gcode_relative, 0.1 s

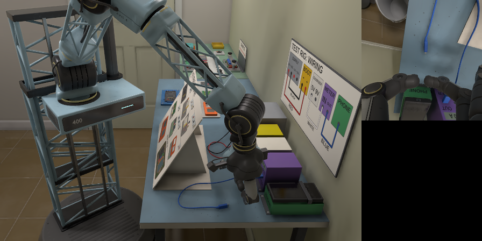R 741 218 63, -2 15 -99, -90 42 9, 8, tips 0 -17 158, 30 119 162, 0 14 160, -30 124 158. Base. Camera 1171 -339 683, -70 53 -49, 60 80 1

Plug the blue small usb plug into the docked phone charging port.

G91 G1 X-0.1 Y-13.9 Z-2.9 A0.2 B0.3 C0.7 S7.2
M100 (index) 0.0 -1.3 1.1
